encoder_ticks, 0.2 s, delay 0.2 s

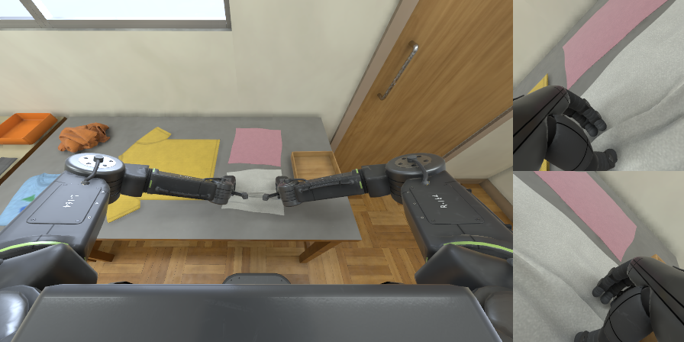R joints 69 31 -117 101 16 -62 107, 483 -95 796, 4 0 -100, 100 0 4, 42, tips 12 12 105, 18 67 106, 3 67 105, -11 67 102, -23 70 92. L joints 69 31 -117 100 17 -60 105, 488 103 792, 2 0 -100, -100 0 -2, 24, tips 13 -24 104, 17 -59 105, 4 -61 105, -11 -55 102, -23 -57 92. Torso joints 786. Base. Head 0 54. Camera 126 0 1445, 58 0 -82, 0 -100 0
2833,2395,713,3197,2227,1339,3260,42,12,12,105,18,67,106,3,67,105,-11,67,102,-23,70,92,2835,2405,712,3181,2240,1367,3246,24,13,-24,104,17,-59,105,4,-61,105,-11,-55,102,-23,-57,92,786,0,0,2048,2049,2668

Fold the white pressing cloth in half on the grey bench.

2837,2390,718,3177,2245,1356,3246,48,12,9,105,18,69,106,3,69,106,-11,70,102,-23,71,92,2832,2404,711,3179,2237,1368,3247,28,13,-21,104,17,-60,105,4,-61,105,-11,-55,102,-23,-57,92,785,0,0,2048,2049,2667
